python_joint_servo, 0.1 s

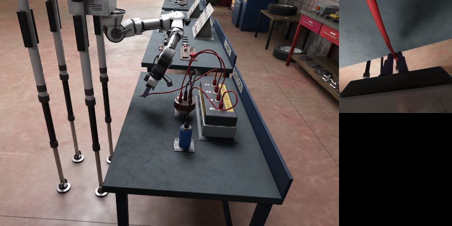R joints -24 99 106 128 -115 -70 -89, 438 -216 859, -44 4 -90, -9 -100 0, 14. Torso joints 644. Base. Camera 567 -1422 1502, 1 85 -53, 100 3 6
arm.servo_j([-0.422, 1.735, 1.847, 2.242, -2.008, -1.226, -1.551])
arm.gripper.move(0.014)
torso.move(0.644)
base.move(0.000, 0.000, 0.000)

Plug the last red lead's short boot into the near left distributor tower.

arm.servo_j([-0.429, 1.843, 1.757, 2.260, -1.973, -1.232, -1.614])
arm.gripper.move(0.000)
